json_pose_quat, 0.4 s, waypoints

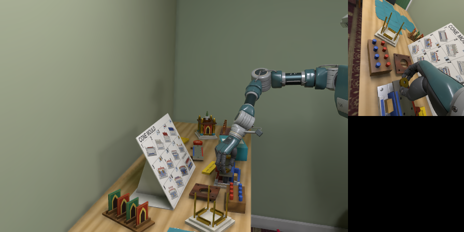R 597 42 86, 0 0 -100, 83 56 0, 23, tips 15 29 124, 24 66 125, 6 66 125, -10 41 58, -21 41 52. Base. Camera 878 1292 617, -4 -97 -24, -100 3 3
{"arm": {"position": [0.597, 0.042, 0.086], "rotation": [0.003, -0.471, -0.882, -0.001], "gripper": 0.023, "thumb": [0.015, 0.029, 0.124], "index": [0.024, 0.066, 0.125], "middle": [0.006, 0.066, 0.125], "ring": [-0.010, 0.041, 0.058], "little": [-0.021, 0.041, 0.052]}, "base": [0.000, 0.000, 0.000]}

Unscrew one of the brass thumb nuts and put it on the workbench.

{"arm": {"position": [0.597, 0.042, 0.102], "gripper": 0.008, "thumb": [0.017, 0.041, 0.121], "index": [0.023, 0.059, 0.124], "middle": [0.006, 0.062, 0.123], "ring": [-0.010, 0.042, 0.056]}, "base": [0.000, 0.000, -0.001]}
